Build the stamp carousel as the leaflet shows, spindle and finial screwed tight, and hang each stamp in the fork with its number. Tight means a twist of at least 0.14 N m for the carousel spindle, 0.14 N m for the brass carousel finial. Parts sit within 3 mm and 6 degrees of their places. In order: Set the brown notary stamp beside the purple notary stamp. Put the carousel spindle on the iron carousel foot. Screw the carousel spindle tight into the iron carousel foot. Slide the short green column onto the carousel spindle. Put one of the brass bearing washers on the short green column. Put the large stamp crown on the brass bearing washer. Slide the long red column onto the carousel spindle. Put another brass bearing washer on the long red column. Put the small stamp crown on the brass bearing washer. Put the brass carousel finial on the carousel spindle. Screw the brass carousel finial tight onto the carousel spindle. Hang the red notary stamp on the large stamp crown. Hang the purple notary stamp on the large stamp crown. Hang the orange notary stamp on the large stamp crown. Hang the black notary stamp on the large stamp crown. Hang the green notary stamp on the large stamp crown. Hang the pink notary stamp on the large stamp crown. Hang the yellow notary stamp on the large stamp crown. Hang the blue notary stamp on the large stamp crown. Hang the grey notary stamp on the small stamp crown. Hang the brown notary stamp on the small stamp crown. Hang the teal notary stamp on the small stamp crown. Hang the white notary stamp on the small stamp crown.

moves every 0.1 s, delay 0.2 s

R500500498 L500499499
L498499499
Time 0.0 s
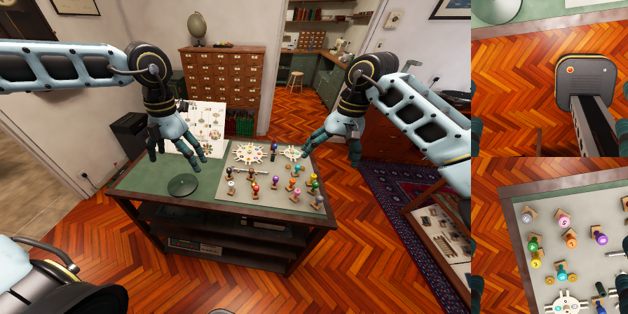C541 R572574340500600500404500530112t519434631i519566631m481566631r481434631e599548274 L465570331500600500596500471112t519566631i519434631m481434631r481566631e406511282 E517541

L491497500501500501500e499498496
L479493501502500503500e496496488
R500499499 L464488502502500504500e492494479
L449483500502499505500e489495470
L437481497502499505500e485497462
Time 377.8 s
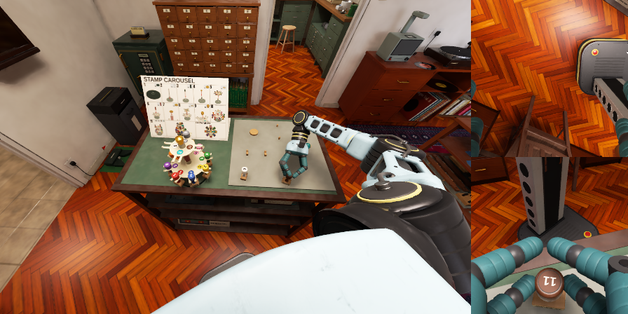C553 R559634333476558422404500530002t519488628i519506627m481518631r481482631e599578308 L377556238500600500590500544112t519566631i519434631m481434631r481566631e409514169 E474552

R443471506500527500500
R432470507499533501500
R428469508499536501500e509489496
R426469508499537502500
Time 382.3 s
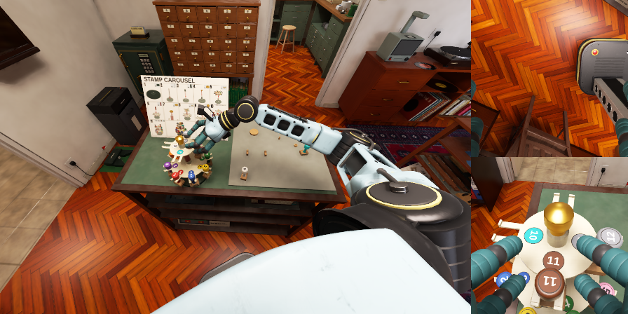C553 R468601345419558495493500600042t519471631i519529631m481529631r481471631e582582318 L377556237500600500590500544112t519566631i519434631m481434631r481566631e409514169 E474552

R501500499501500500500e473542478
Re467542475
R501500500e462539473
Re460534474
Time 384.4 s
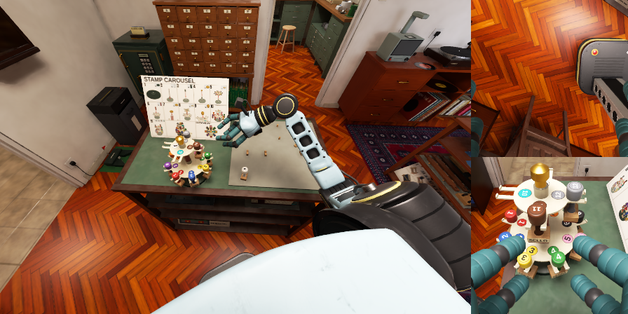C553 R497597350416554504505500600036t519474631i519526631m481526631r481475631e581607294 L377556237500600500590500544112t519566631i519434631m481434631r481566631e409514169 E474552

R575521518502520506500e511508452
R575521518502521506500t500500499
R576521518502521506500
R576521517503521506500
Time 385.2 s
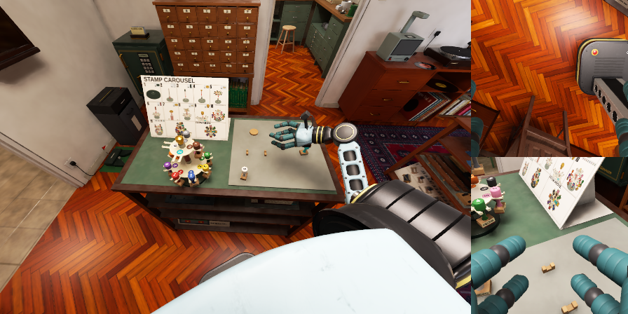C553 R547610363420539545549500587036t519474631i519526631m481526631r481474631e588612266 L377556238500600500590500544112t519566631i519434631m481434631r481566631e409514170 E474552

R574521517505521505500
R570521516505520505500
R556521513504517503500
R540520509503513502500
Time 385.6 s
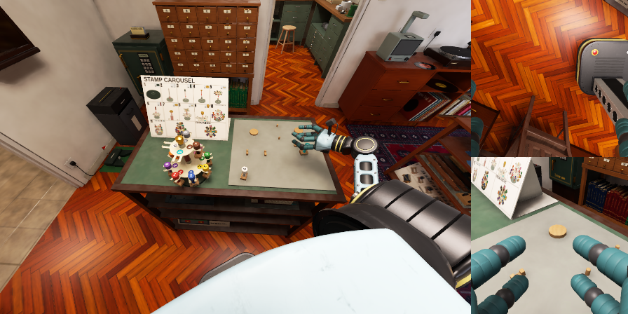C553 R572616370431531565569500573036t519474631i519526631m481526631r481474631e586613263 L377556238500600500590500544112t519566631i519434631m481434631r481566631e409514170 E474552

R523515505
hold
hold
hold
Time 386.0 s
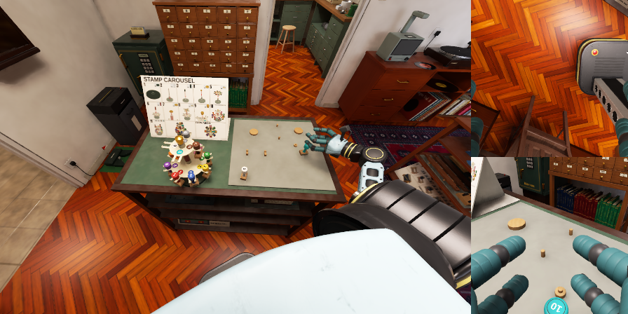C553 R588623374441525577579500561036t519474631i519526631m481526631r481474631e585613264 L377556238500600500590500544112t519566631i519434631m481434631r481566631e409514170 E474552

hold
R500507500500501500500
R500514501
R500521501500501500500
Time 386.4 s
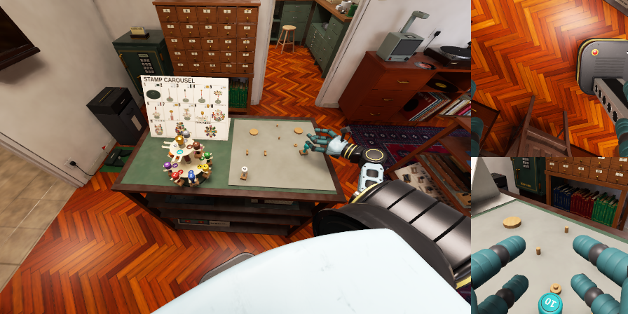C553 R589623374442526577580500560036t519474631i519526631m481526631r481474631e585613264 L377556238500600500590500544112t519566631i519434631m481434631r481566631e409514170 E474552

R500523500
R500522499
R500517499
R500510499
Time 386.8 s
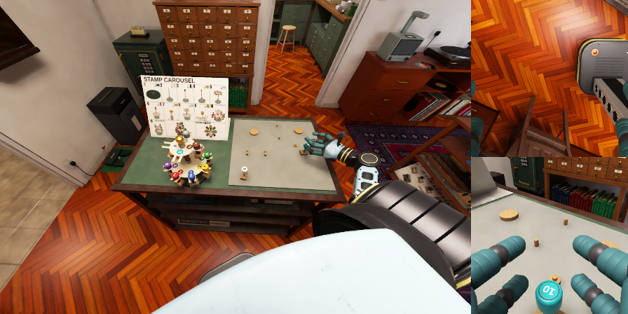C553 R589630374443525578581500559036t519474631i519526631m481526631r481474631e583614265 L377556238500600500590500544112t519566631i519434631m481434631r481566631e409514170 E474552

hold
hold
Rt500505501i500495500m500494500r500505501
R500500500t500510501r500510501
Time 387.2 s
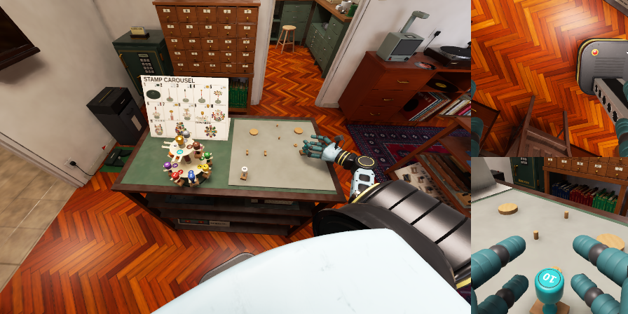C553 R589634374443525578581500559036t519474631i519526631m481526631r481474631e582614266 L377556238500600500590500544112t519566631i519434631m481434631r481566631e409514170 E474552

Rt500507500i500495500r500510500
Rt500506500i500495500m500494500r500506500
Ri500495500m500495500r500503500
Rt500501499i500498499m500498499r500503499
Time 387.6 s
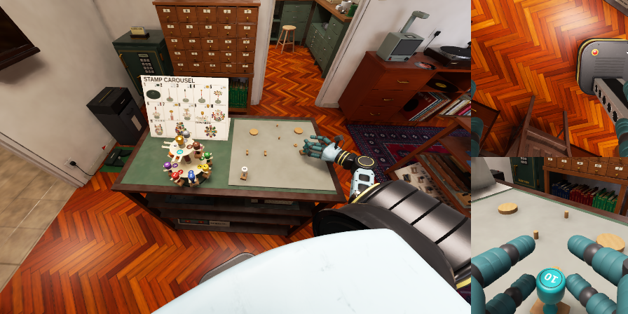C553 R589634375443526578581500559024t519482631i519522631m481521631r481482631e582614266 L377556238500600500590500544112t519566631i519434631m481434631r481566631e409514170 E474552

Rt500504498i500495498m500493497r500508497
Rt500501500i500498500m500496499r500503499
Rm500495499r500503499
Rm500494500
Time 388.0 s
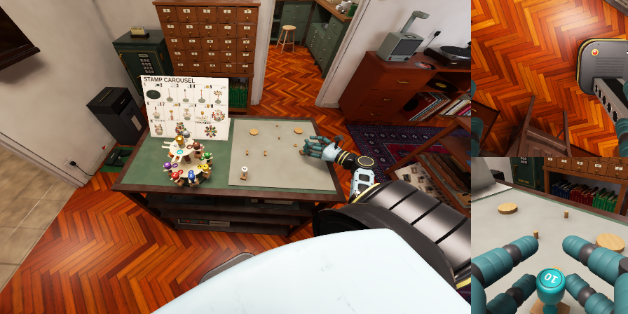C553 R589634375443526578581500559016t519485630i519517630m481520631r481482631e582614266 L377556238500600500590500544112t519566631i519434631m481434631r481566631e409514170 E474552

Rt500499500m500493499r500504499
Rm500493499
Rm500493498r500505499
Rm500493498r500506499e504498497
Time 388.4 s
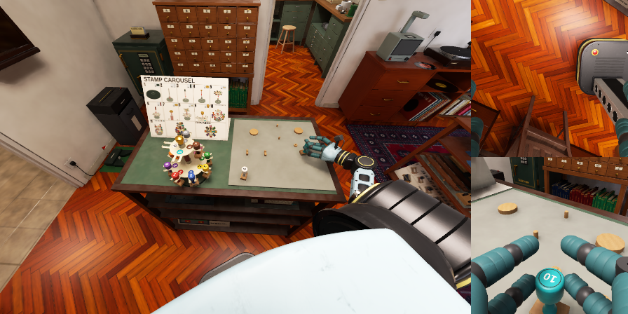C553 R589634375443526578581500559016t519484631i519517631m481519632r481481632e582614266 L377556238500600500590500544112t519566631i519434631m481434631r481566631e409514170 E474552

Rm500492498e519490490
Rr500507498e536481484
Rm500492498r500508498e546472483
Rm500492497e548466486
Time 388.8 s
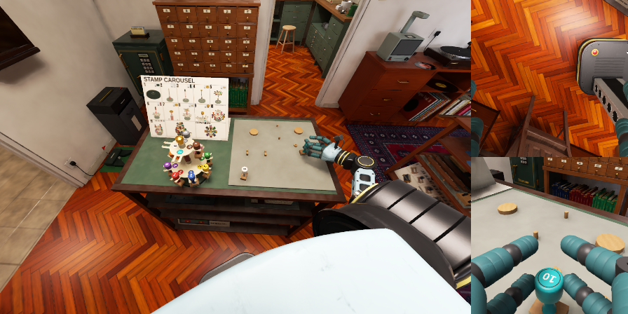C553 R589634375443526578581500559017t519484631i519517631m481518632r481481632e584614265 L377556238500600500590500544112t519566631i519434631m481434631r481566631e409514170 E474552

Rm500491497r500509497e546463492
Rr500510497e542462497
Rm500491497e537462502
Rr500511496e532462507
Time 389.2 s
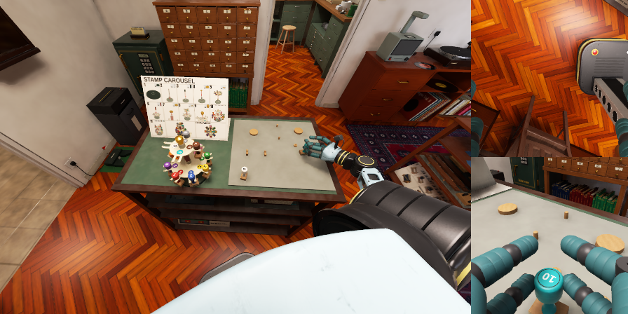C553 R589634375443525578581500559017t519484631i519517631m481518632r481481632e600603260 L377556238500600500590500544112t519566631i519434631m481434631r481566631e408514170 E474552

Rm500490497e527463510
Rr500512496e520470510
Rm500490496r500512496
R500500499m500489496
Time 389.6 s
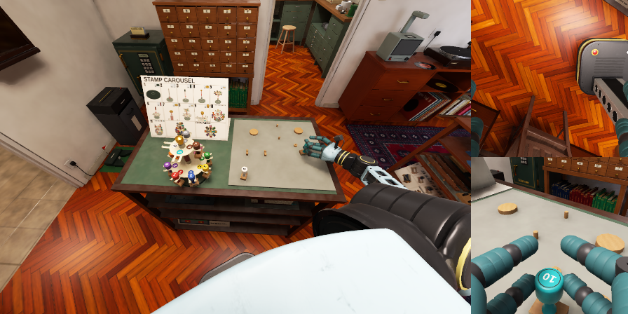C553 R589634375443526578581500559017t519484631i519517631m481518632r481481632e612590262 L377556238500600500590500544112t519566631i519434631m481434631r481566631e408514170 E474552

Rr500513496
Rm500488496
Rr500514495
hold
R500494500m500487495r500514495
R500485500r500515495e503495495
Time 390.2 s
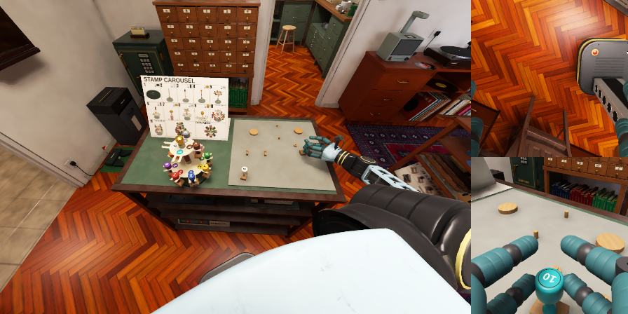C553 R589634374443526578581500559017t519484631i519517631m481518632r481482632e614586263 L377556238500600500590500544112t519566631i519434631m481434631r481566631e409514170 E474552

R500470500e505491490
R499457499m500486495r500515494e505489486
R498447500500500500500r500516494e505488485
R497442502500501500500e504489487
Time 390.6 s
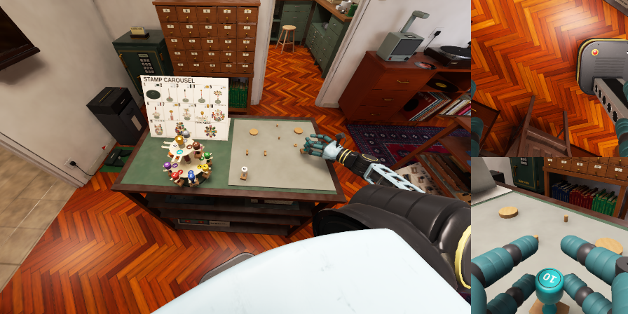C553 R589630374443526578581500559017t519484631i519517631m481518632r481482632e615584262 L377556238500600500590500544112t519566631i519434631m481434631r481566631e408514170 E474552

R493440509500504500500m500485494e505488493
R485441517500508500500r500516494e507484502
R480450522501510500500m500484494r500517494e509480510
R480463521501510500500e509479514
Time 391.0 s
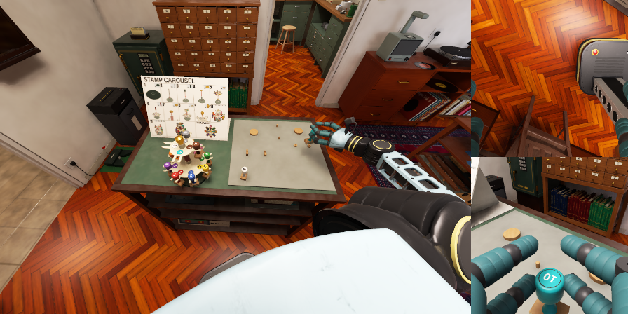C553 R588611376444527579582500558017t519484631i519517631m481518632r481482631e617580258 L377556238500600500590500544112t519566631i519434631m481434631r481566631e408514170 E474552

R482476518501508501500r500517493e508479516
R484483516501508501500m500483493e508475517
R485487515500507500500r500518493e506478519
R484487514500507500500e503486518
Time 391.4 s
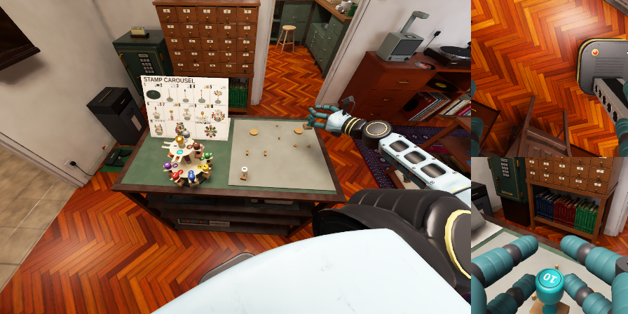C553 R582597383454527584588500548017t519484631i519517631m481518632r481482632e620573262 L377556238500600500590500544112t519566631i519434631m481434631r481566631e409514170 E474552

R482486514500507501500m500482493e498503516
R479483515501508501500
R476482517501510501500r500519493
R474481518501511500500m500481492
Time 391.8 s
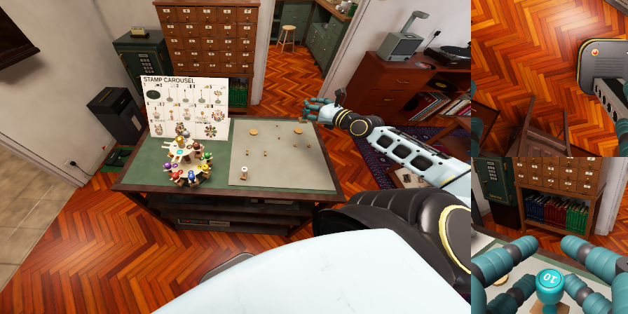C553 R576593388460527588591500541017t519484631i519517631m481518631r481482631e622568268 L377556238500600500590500544112t519566631i519434631m481434631r481566631e408514170 E474552

R471481518501511500500r500519492
R459478515500513500500
R443474512500515500500m500480492r500520492e470524550
R430472505500515500500
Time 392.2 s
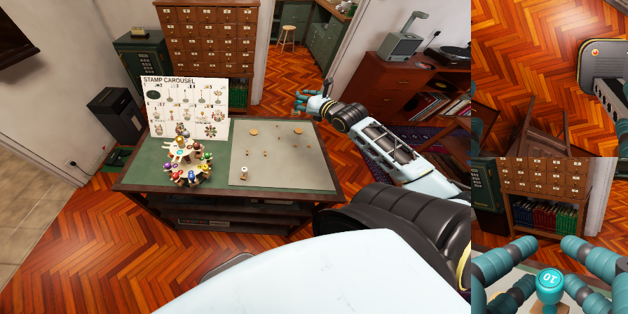C553 R568588394470526592595500531017t519484631i519517631m481518631r481482631e615582275 L377556238500600500590500544112t519566631i519434631m481434631r481566631e409514170 E474552

R425472497501514500500
R424476486501512500500m500479492
R424479478501509500500r500521491e441520546
R424482469501506500500m500479491e438519537
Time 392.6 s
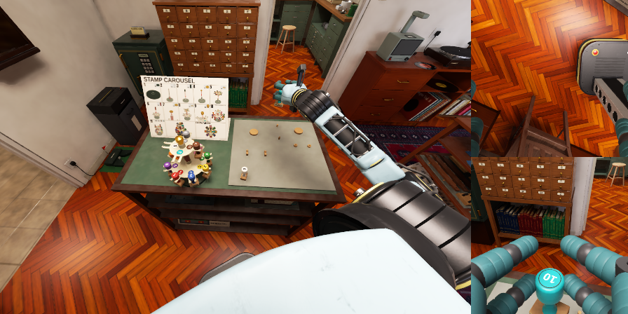C553 R547579397487527595599500514017t519484631i519517631m481518631r481482631e604590292 L377556238500600500590500544112t519566631i519434631m481434631r481566631e409514169 E474552

R426486463501504500500e437517529
R429491458m500478491e438515521
R431494455r500522491e439513515
R434497452500499500500e442511509
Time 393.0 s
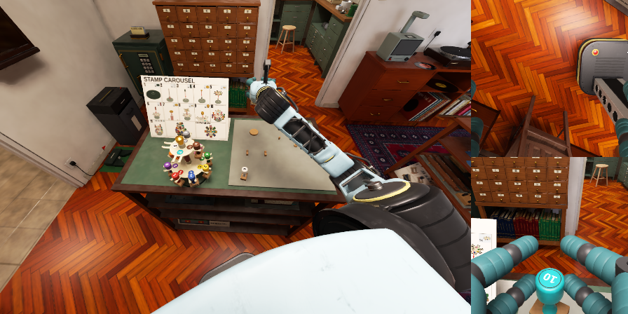C553 R522574389496526596600500504017t519484631i519516631m481518631r481482631e584597306 L377556238500600500590500544112t519566631i519434631m481434631r481566631e409514169 E474552

R437500448500497500500m500477490e445509503
R441503445500496500500r500522490e449508498
R444505443500494500500r500523490e449514487
R447507441499493501500m500476490e448520473
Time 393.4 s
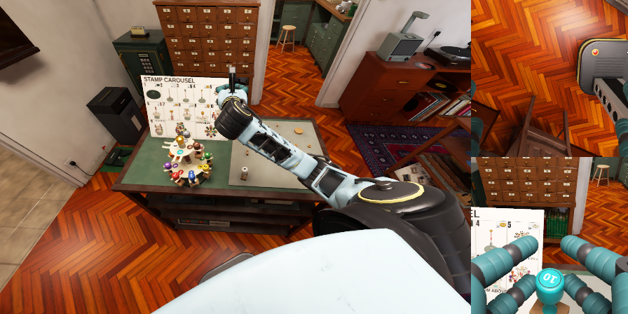C553 R499572373497526597600500504017t519484631i519516631m481518631r481483631e563601310 L377556237500600500590500544112t519566631i519434631m481434631r481566631e409514169 E474552

R449509439499492501500e450524460
R453511436499491500500e457522455
R455513434500490500500m500476489e465521450
R459515433500488500500m500475489r500524489e475517454
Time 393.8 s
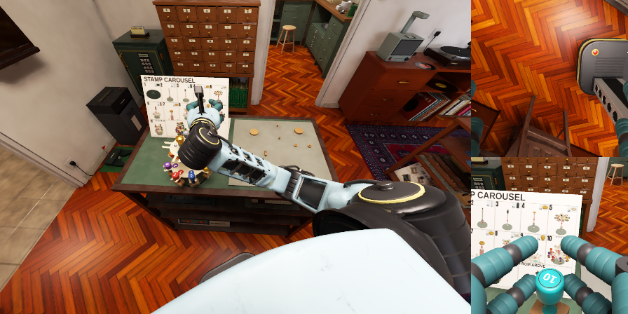C553 R479574353490526596599500511017t519484631i519516631m481518632r481483631e546606303 L377556237500600500590500544112t519566631i519434631m481434631r481566631e409514169 E474552

R462517433500487500500e483512462
R464522435500486500500e491508472
R466528441500486500500r500525489e498507478
R473535465500488501500m500474488e509507488
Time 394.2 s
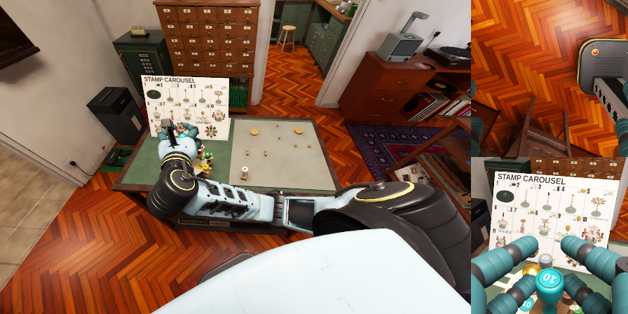C553 R464579330477526594597500523017t519484631i519516631m481518631r481483631e536612288 L377556238500600500590500544112t519566631i519434631m481434631r481566631e409514170 E474552

R483540493500490500500e519506499
R493538516e524504507
R500532526r500525488e522502510
R503521522r500526488
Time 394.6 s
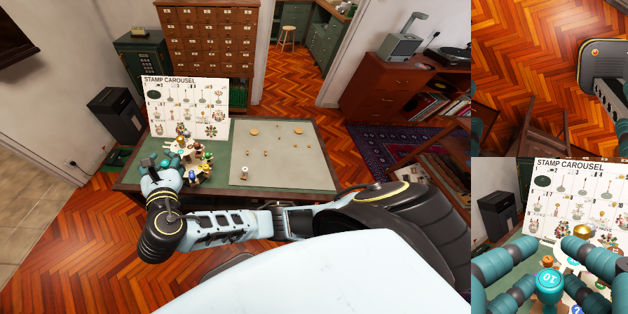C553 R453590316465525590593500537017t519484631i519516631m481518631r481483631e537615283 L377556238500600500590500544112t519566631i519434631m481434631r481566631e409514170 E474552

R503511513m500473487
hold
hold
hold
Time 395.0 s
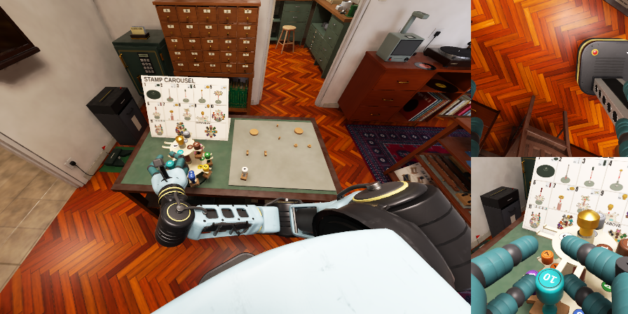C553 R453598322462526589592499539017t519484631i519517631m481518631r481483631e543615285 L377556238500600500590500544112t519566631i519434631m481434631r481566631e409514169 E474552

Rm500472487r500527487
hold
hold
R502499499m500472486
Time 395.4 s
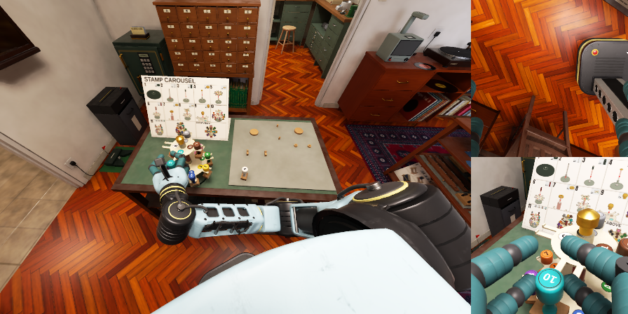C553 R453599323462526589592499539017t519484631i519516631m481517631r481483631e543615285 L377556238500600500590500544112t519566631i519434631m481434631r481566631e409514170 E474552

Rr500528487
Rm500471486
Rr500528486
R502499500
hold
Rm500471485r500529486
Rm500470485
R503500503500501501500
R504501508r500529485
R504501512500502501500
R504500514r500530485
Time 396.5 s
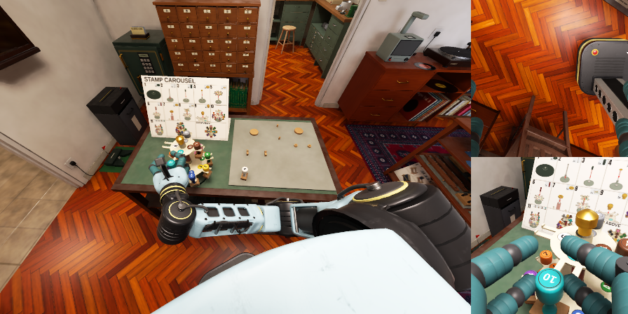C553 R453599324462526589592500539017t519484631i519516631m481517631r481483631e543615285 L377556238500600500590500544112t519566631i519434631m481434631r481566631e409514170 E474552

R503499515m500469484
R503499515
R503499515
R503500515r500531484
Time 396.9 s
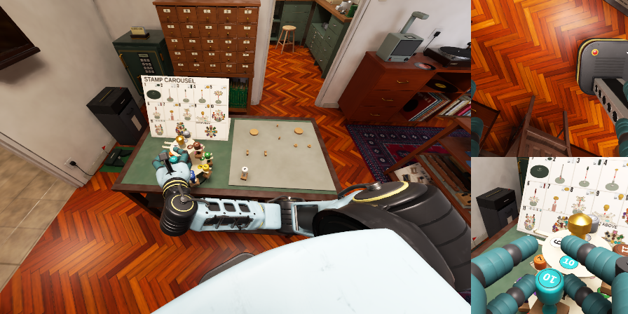C553 R454599328464526590593500538017t519484631i519517631m481517631r481483631e544615286 L377556238500600500590500544112t519566631i519434631m481434631r481566631e409514170 E474552

R503500511
R503500506500499500500
R504500502500495500500m500468483
R507501500500489500500e524499511
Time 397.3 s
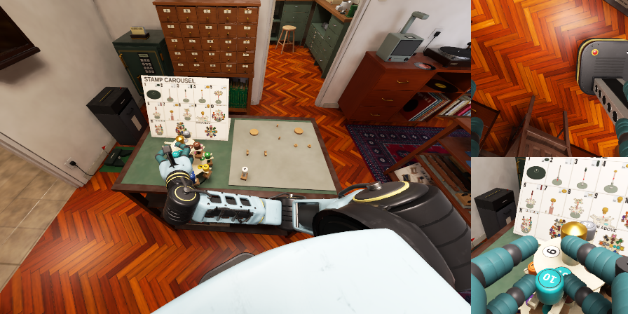C553 R454599333464526590593500538017t519484631i519517631m481517631r481483631e545615288 L377556238500600500590500544112t519566631i519434631m481434631r481566631e409514170 E474552

R511501500500483500500e536497515
R513501501500479500500r500532483e545493518
R514500502500478500500e549489518
R513500502500477500500e550484520
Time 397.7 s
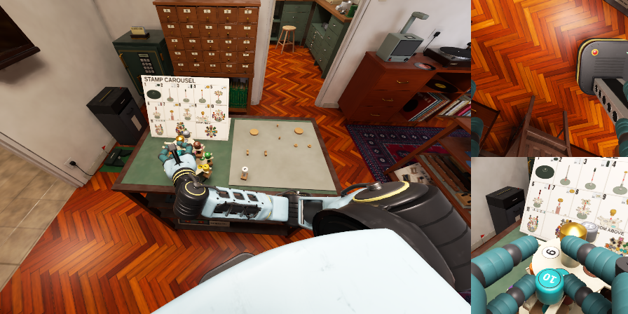C553 R456599334454526585588500547017t519484631i519517631m481517631r481483631e552614291 L377556238500600500590500544112t519566631i519434631m481434631r481566631e410514170 E474552

R513499502500477500500m500467482
R512499503500476500500
R512499505500476500500r500533483
R512499506500476500500r500533482
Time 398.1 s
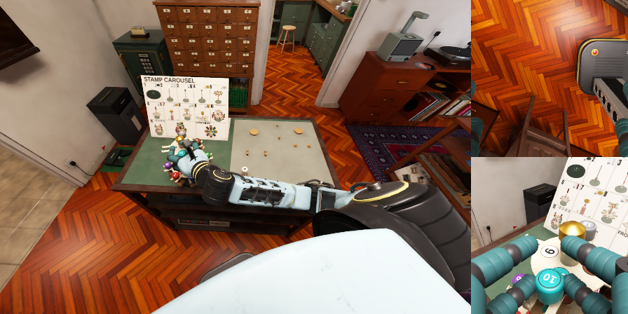C553 R459600334434526570573500569017t519484631i519516631m481517631r481483631e568610297 L377556238500600500590500544112t519566631i519434631m481434631r481566631e409514170 E474552

R512499507500476500500
R512499507499476500500
R511499508499476500500m500466481
R510499508499477501500r500534482
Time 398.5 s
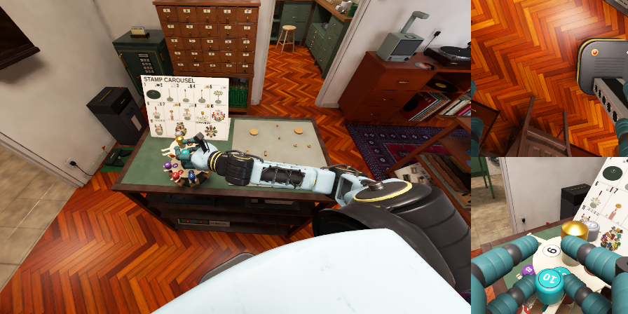C553 R462600335419526552554500584017t519484631i519517631m481517631r481483631e583599304 L377556238500600500590500544112t519566631i519434631m481434631r481566631e409514170 E474552

R509499509500478501500
R507498507500480501500r500534481
R507498508500483501500
R505498508500485501500
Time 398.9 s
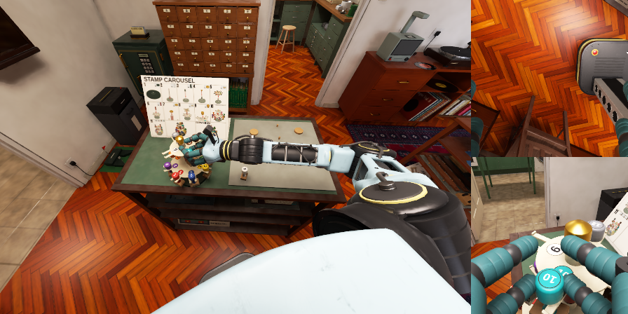C553 R464600337407526524525500597017t519484631i519517631m481517631r481483631e592582312 L377556238500600500590500544112t519566631i519434631m481434631r481566631e409514169 E474552

R507498512500487500500m500465480
R508499514501488499500
R509499514501485498500r500535480
R507500513501481498500e471458512
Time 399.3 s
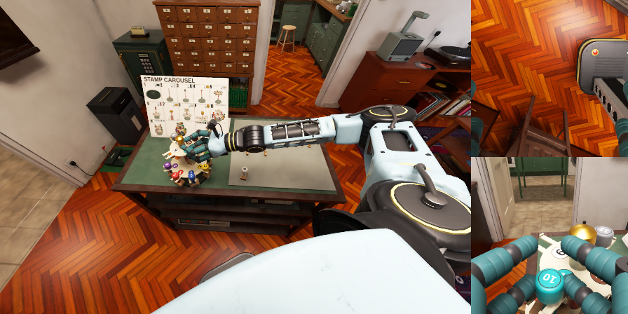C553 R465599338403524505506501600017t519484631i519517631m481517631r481483631e590560322 L377556238500600500590500544112t519566631i519434631m481434631r481566631e409514169 E474552

R506500513501478498500e469473511
R505501512500477498500e469485510
R504501511500477498500m500465479e469496510
R503501510500479499500m500464479e470502509
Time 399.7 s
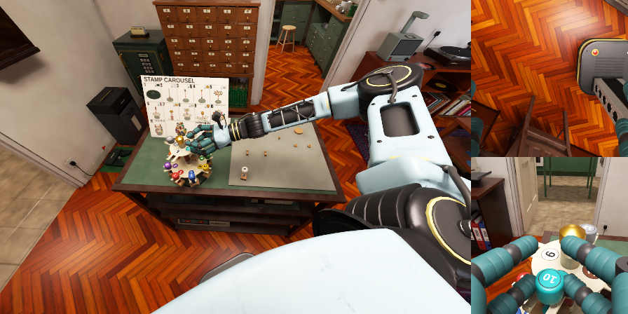C553 R468599342404524487486500599017t519484631i519517631m481517631r481483631e581544326 L377556238500600500590500544112t519566631i519434631m481434631r481566631e409514169 E474552

R502502506501485499500r500536480e480506506
R502505502501494499500t500498500i500501500m500466480r500534480
R502504499t500487500i500512500m500476485r500524485
R502503498500501500500m500478486r500522486
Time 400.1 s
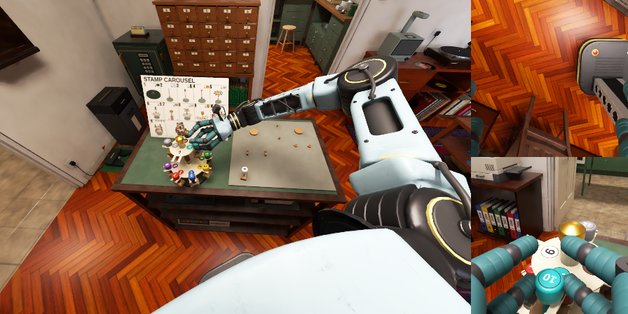C553 R469599345410526464463501593017t519484631i519517631m481517631r481483631e572544329 L377556237500600500590500544112t519566631i519434631m481434631r481566631e409514169 E474552

Ri500511500m500480487r500520487
Rm500482489r500518489
Rm500484491r500516491
Rm500486492r500514492
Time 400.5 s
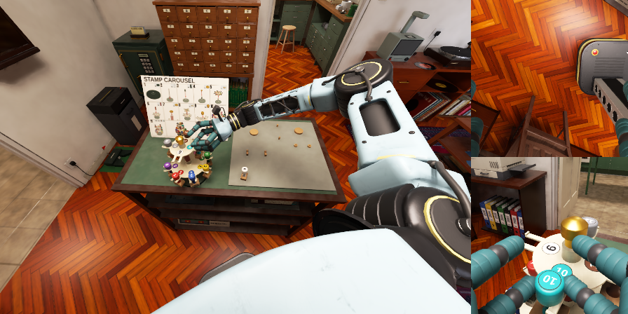C553 R469601345411526463462500592036t519473631i519525631m481518630r481483630e571545329 L377556237500600500590500544112t519566631i519434631m481434631r481566631e409514169 E474552

Rm500488494r500512494
Rm500489496r500511496
Rm500491497r500509497
Rm500493498r500507498
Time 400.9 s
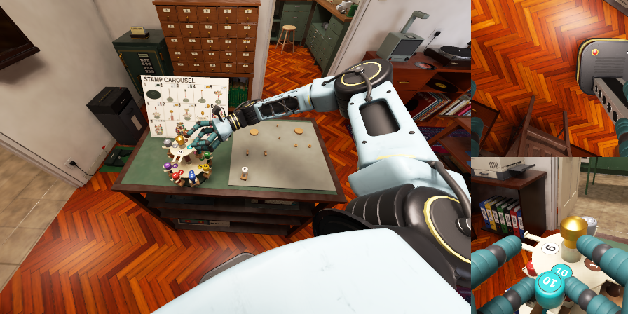C553 R469601345411526463462501593042t519471631i519529631m481518628r481482627e572545329 L377556237500600500590500544112t519566631i519434631m481434631r481566631e409514169 E474552

Rm500495499r500505499
Rm500497500r500503500
Rm500499501r500501501
Rm500500501r500499501
Rt500499500i500501500m500504502r500496502
Rm500505502r500494502
R501499499m500507502r500493502
